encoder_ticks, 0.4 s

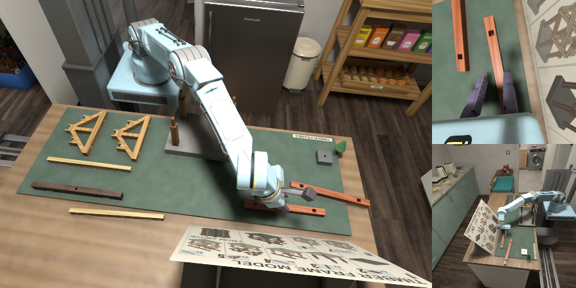R joints 55 65 -3 39 18 70 91, 570 -584 52, 57 0 -82, -1 -100 -1, 30. Torso joints 478. Camera 396 -907 727, -3 60 -80, 99 11 4
2669,2792,2009,2495,2249,2844,3084,30,478

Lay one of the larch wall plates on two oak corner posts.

2670,2793,2010,2497,2252,2839,3083,30,478
